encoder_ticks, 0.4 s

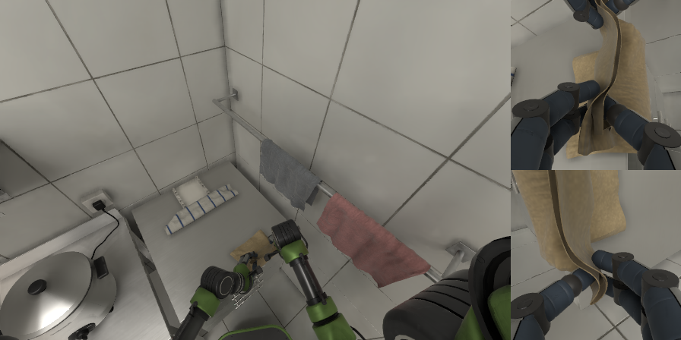R joints -14 -11 111 -8 -105 -12, 448 -140 372, 54 15 -83, 73 41 55, 0, tips 0 -7 146, 12 5 148, -12 4 147. L joints -35 -20 108 28 -65 30, 395 -43 369, 71 -41 -58, -71 -40 -58, 0, tips 0 5 146, 12 -5 148, -12 -4 148. Torso joints 796. Base. Head -8 48. Camera 109 -11 1213, 66 -9 -74, -14 -99 0
1886,1921,3309,1962,856,1909,0,0,-7,146,12,5,148,-12,4,147,1651,1826,3279,2362,1306,2385,0,0,5,146,12,-5,148,-12,-4,148,796,0,0,2048,1957,2595

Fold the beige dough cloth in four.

1857,2039,3163,1948,800,1924,0,0,11,137,12,-11,140,-12,-9,140,1780,1884,3200,2473,1210,2283,0,0,-14,136,12,11,140,-12,13,140,796,0,0,2048,1956,2595
